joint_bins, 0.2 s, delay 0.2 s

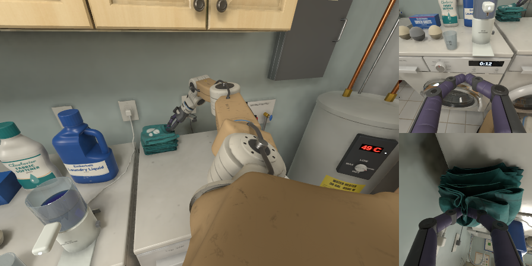R joints 109 82 -114 38 -57 37 -56, 394 -735 88, 66 9 -75, -34 92 -19, 2, tips 0 -11 145, 0 8 144. L joints 7 26 -28 138 -46 -43 142, 338 31 61, 54 -73 -41, -81 -59 0, 0, tips 0 7 145, 0 -7 147. Torso joints 458. Base. Head -75 32. Camera 47 -89 500, 23 -82 -52, -96 -27 0

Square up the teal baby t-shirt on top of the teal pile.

132 141 135 148 129 111 127 1 128 128 128 128 128 128 128 128 128 128 128 128 128 0 128 128 128 128 128 128 128 128 128 128 128 128
